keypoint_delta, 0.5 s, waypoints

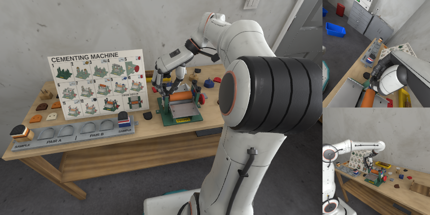R 25 428 518, -9 100 -2, -98 -9 -18, 15, tips 22 48 177, 33 84 178, 9 84 177, -14 57 88, -30 57 78. Base. Head -10 46. Camera 589, 0 72 70, 100 0 0

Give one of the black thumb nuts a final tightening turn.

R498499490486498501521501538t501519494i498492497m500493497r500502493l499502495 B500500500 E501500
